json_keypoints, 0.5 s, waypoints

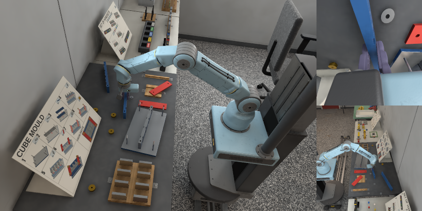R 695 -48 39, 0 0 -100, -99 -14 0, 14. Base. Camera 511 857 928, -1 -70 -71, -99 -8 10
{"arm": {"points": [695.5, -48.7, 158.9, 712.2, -45.8, 38.9, 678.8, -50.5, 38.9]}, "base": [0.0, 0.0, 0.000]}

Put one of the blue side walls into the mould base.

{"arm": {"points": [690.5, -36.9, 183.7, 700.6, -35.3, 63.7, 680.8, -37.9, 63.6]}}
